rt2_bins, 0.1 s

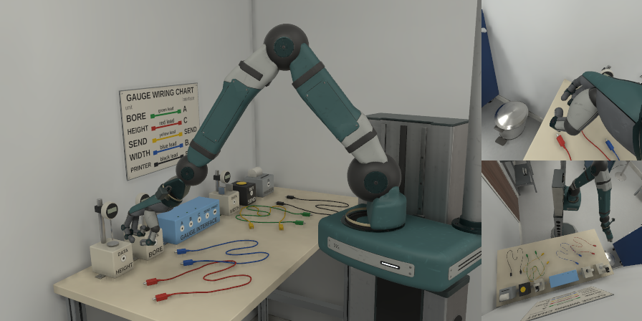R 428 -422 182, 31 5 -95, 28 -96 4, 10, tips 17 29 106, 18 65 108, 6 44 74. Base. Camera 931 569 626, -63 -74 -22, -76 65 -3

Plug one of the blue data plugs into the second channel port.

0 113 119 122 128 125 117 227 128 128 128 128 128 128 128 128 128 128 128 128
